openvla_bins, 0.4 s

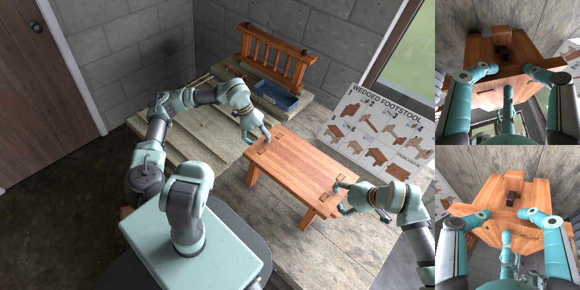R 412 170 883, -19 16 97, -96 20 -21, 46, tips 0 -40 147, 30 10 146, -19 9 143. L 173 -21 1028, 46 67 58, 29 -73 61, 45, tips 0 40 147, 30 -9 146, -18 -9 142. Base. Camera 1790, 2 -63 -78

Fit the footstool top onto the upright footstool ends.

141 121 99 127 128 127 103 128 123 130 136 133 130 120 133 130 116 100 114 128 128 128 105 128 134 130 138 121 131 118 122 131 128 128 128
